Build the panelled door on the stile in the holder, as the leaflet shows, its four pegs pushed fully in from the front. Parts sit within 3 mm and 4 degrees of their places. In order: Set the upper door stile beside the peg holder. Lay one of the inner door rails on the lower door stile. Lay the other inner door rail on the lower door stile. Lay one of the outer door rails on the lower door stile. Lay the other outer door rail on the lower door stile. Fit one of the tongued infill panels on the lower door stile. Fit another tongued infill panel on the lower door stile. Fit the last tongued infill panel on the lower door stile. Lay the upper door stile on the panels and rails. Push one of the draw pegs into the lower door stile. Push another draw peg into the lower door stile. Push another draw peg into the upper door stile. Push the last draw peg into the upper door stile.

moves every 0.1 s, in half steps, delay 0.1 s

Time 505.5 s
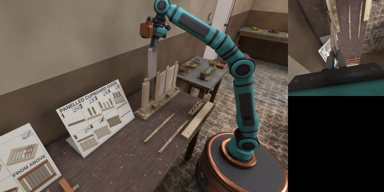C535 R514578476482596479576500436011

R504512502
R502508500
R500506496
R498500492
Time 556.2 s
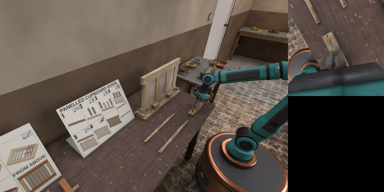C535 R601683475474595483443499582012

hold
hold
R502486500
R502472500
R502448502
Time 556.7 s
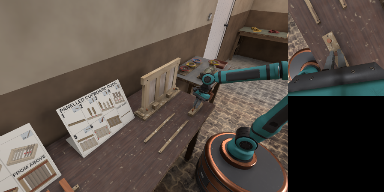C535 R601682474474595482443500582011

R500432504
R494420520502496508500
R488418534504492518500
R481424544510480538500
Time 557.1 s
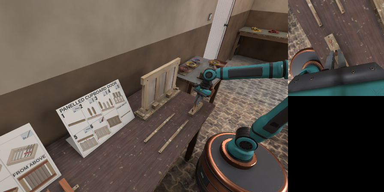C535 R601671477471594483442497581012

R477432544517470556500
R475438544527462570500
R475438546539462576500
R475436552549464577500
